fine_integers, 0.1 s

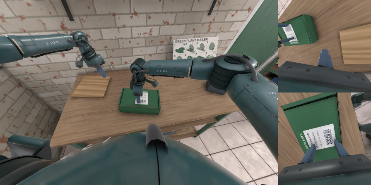R 462 60 99, 2 0 -100, -100 -6 -2, 60. L 536 286 182, 2 -30 -96, 37 89 -27, 0. Base. Head 8 48. Camera 107 11 533, 66 9 -74, 13 -99 0
46191,6014,9863,-22778,21508,-226,6011,53641,28615,18160,5662,29790,-4443,0,0,0,0,1347,8354

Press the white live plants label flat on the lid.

46353,6170,8874,-22763,21502,-222,6011,53645,28606,18153,5663,29790,-4446,0,12,-7,2,1354,8353
